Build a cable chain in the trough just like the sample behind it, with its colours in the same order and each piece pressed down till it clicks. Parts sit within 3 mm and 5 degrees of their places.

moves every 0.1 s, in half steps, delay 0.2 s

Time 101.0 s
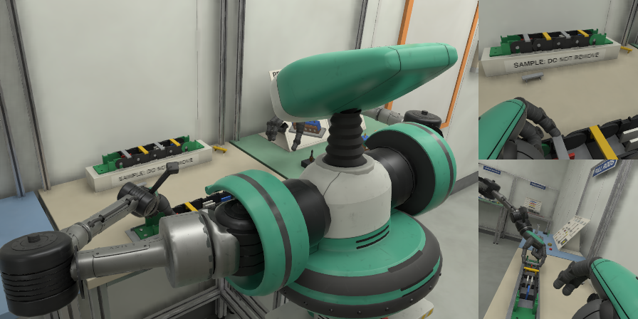C527 R540635541472580447415453474069t515505625i523589625m506589626r490540566l478539559e627610513 L462662481549580535557501418032t515486624i515422625m507455563r490457556l478458551e436606362

L500498500
L500496500e499492503
L500494500
hold
hold
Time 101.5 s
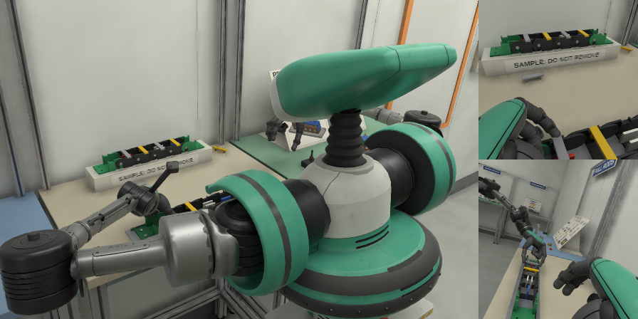C527 R540635541472580447415453474069t515505625i523589625m506589626r490540566l478539559e627610513 L463661481549580535558501418032t514486624i515422625m507455563r490457556l478458551e435605362

hold
L500500500t500496500i501505500
L500502500t501500500i500501500
Lt500501500i500499500
Lt500501500i500498500
Lt500502500i500498500
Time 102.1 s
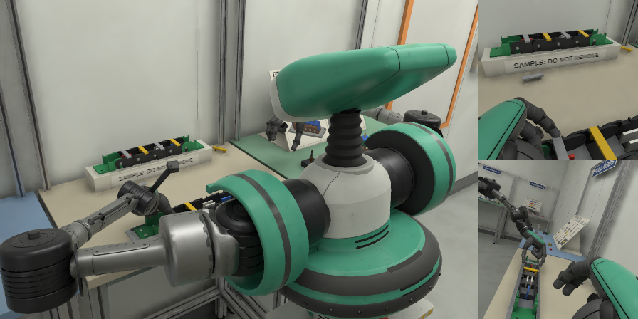C527 R540635541472580447415453474069t515505625i523589625m506589626r490540566l478539559e627610513 L462661481548580535558501418035t514488624i515420625m507455563r490457556l478458551e435605362

Lt500503500i500497500
Lt500508500i500492500m500501504r500502504l500501501
Lt500506500m500500506r500501503l501502505
Lm500500506r500502507l500501504
Lt501501500m500500506r500501504l500501503
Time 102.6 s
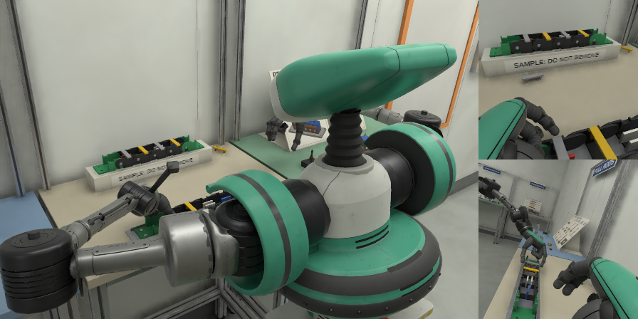C527 R540635541472580447415453474069t515505625i523589625m506589626r490540566l478539559e627610513 L462661481548580535558501418043t514493624i515414625m507456565r490458558l478459552e435605362

L497488502t501502500i501498500m500501505r500500503l500500502
L495466507r500500502
L488456519500490500500t500501500i500499500m500500502r500500502l501500502
L479464532500472500500r500500502
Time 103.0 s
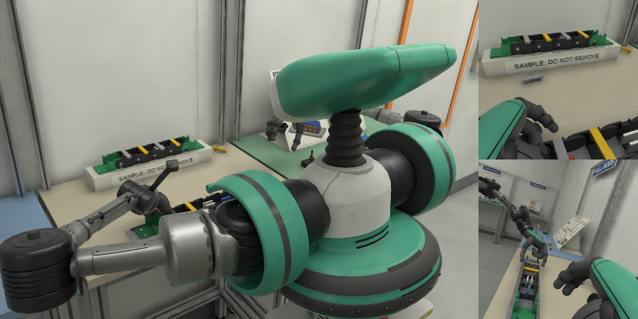C527 R540635541472580447415453474069t515505625i523589625m506589626r490540566l478539559e627610513 L462660481549580535558501418048t515496624i515411625m507457573r490459563l478460556e435605362

L473476541500456500500r500500502l500500502
L472486544499446498500r500501501
L474490543500440500500r500501501l500500501
L475496542500438500500e491500577
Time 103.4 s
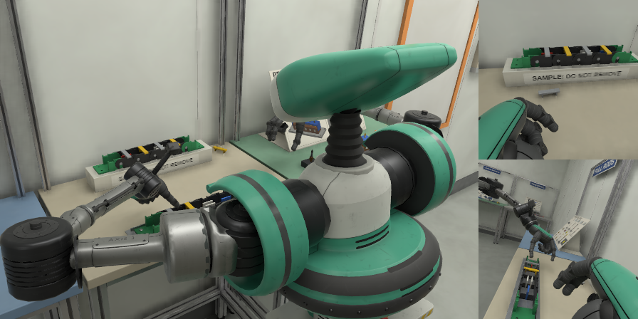C527 R540635541472580447415453474069t515505625i523589625m506589626r490540566l478539559e627610513 L456653489537580547578500437048t515497624i515410625m507457574r490459566l478460559e434603370

L479498540502438499500e496494590
L481500539500438500500
L480502537500438500500
L479502540500438500500
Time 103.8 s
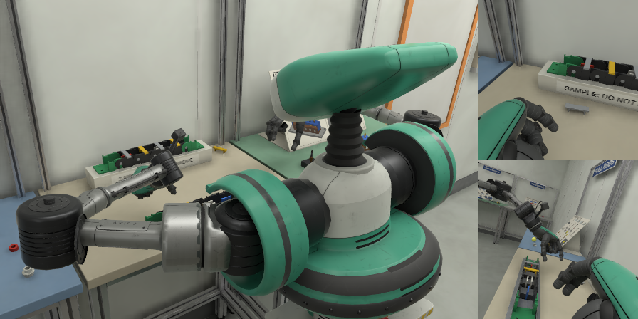C527 R540635541472580447415453474069t515505625i523589625m506589626r490540566l478539559e627610513 L450652498514579559597501477048t515497624i515410625m507457574r490460566l478461559e433603387

L479504540500438500500
L482506540498440501500e534506607
L480508541498440501500e542508605
L476510546500440500500e551512602
